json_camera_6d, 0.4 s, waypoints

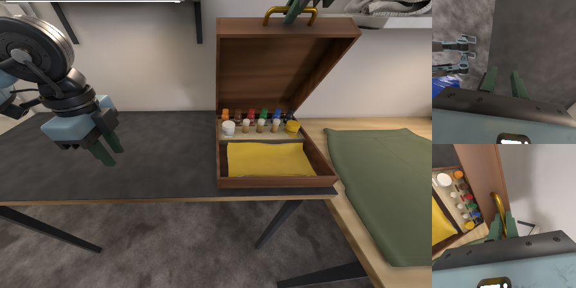R 156 -276 302, 0 -3 100, -1 -100 -3, 10. L -240 25 336, 1 73 69, -1 -69 73, 30. Base. Head 0 43. Camera 361, 0 -73 -68
{"right": {"position": [0.156, -0.276, 0.302], "rotation": [-1.000, 0.013, -0.003, -0.013, -0.999, -0.034], "gripper": 0.010}, "left": {"position": [-0.240, 0.025, 0.336], "rotation": [-1.000, 0.018, -0.004, -0.015, -0.686, 0.728], "gripper": 0.030}, "base": [0.000, 0.000, 0.000], "head": [-0.001, 0.752]}

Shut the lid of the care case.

{"right": {"position": [0.157, -0.254, 0.286], "rotation": [-1.000, 0.021, -0.001, -0.021, -0.999, -0.038], "gripper": 0.007}, "left": {"position": [-0.239, 0.025, 0.335], "rotation": [-1.000, 0.009, 0.004, -0.004, -0.687, 0.727], "gripper": 0.030}, "base": [0.000, 0.000, 0.000], "head": [-0.005, 0.736]}
